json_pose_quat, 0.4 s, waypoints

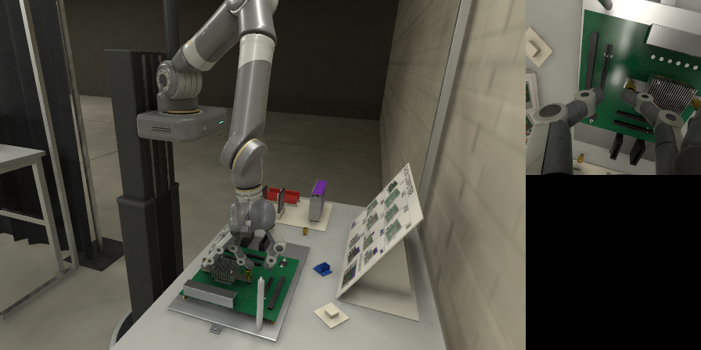R 462 -316 93, 14 3 -99, -98 -17 -14, 24, tips 0 -25 176, 30 124 157, 0 22 177, -30 124 157. Base. Camera 673 -950 566, -29 89 -34, 95 32 3
{"arm": {"position": [0.462, -0.316, 0.093], "rotation": [0.055, -0.762, 0.643, -0.044], "gripper": 0.024, "thumb": [0.000, -0.025, 0.176], "index": [0.030, 0.124, 0.157], "middle": [0.000, 0.022, 0.177], "ring": [-0.030, 0.124, 0.157]}, "base": [0.000, 0.000, 0.000]}

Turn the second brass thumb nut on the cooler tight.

{"arm": {"position": [0.457, -0.335, 0.088], "rotation": [0.034, -0.443, 0.894, -0.063], "gripper": 0.040, "thumb": [0.000, -0.026, 0.176], "middle": [0.000, 0.038, 0.182]}}
